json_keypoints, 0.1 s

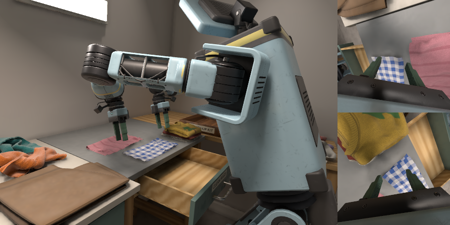R 486 -108 901, -30 2 -95, -90 32 29, 65. L 497 176 897, -30 1 -95, 89 -34 -29, 65. Base. Camera -157 792 1192, 55 -81 -19, -82 -57 7
{"right": {"points": [523.0, -109.4, 1015.4, 524.7, -121.4, 888.6, 448.2, -93.8, 913.5]}, "left": {"points": [532.8, 174.4, 1011.3, 534.6, 161.0, 884.6, 458.4, 190.4, 909.2]}, "base": [0.0, 0.0, 0.000]}

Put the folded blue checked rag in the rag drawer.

{"right": {"points": [505.1, -102.6, 1021.4, 512.5, -119.5, 895.5, 438.2, -83.0, 914.9]}, "left": {"points": [528.1, 165.9, 1018.1, 536.2, 147.3, 892.4, 462.6, 186.3, 910.8]}}
